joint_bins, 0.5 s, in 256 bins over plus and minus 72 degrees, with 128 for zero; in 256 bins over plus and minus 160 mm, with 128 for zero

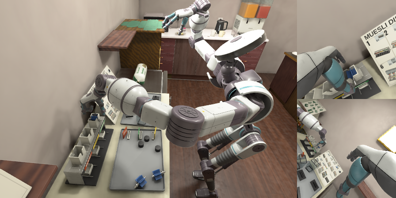R joints 131 74 -33 128 -84 92 -155, 463 -306 566, 48 -1 -88, 78 46 42, 119, tips 21 -14 152, 30 130 154, 6 130 155. L joints 138 41 -106 84 79 -62 48, 909 212 219, -1 -1 -100, -100 0 1, 63, tips 22 -1 153, 21 -115 155, 9 -54 92. Torso joints 425. Base. Camera 535 927 867, 6 -80 -59, -100 -8 1

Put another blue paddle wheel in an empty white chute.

128 128 128 128 128 128 128 255 128 128 128 128 128 128 128 128 128 130 143 131 141 130 128 117 113 127 122 128 128 136 128 128 128 128 128 128 128 128
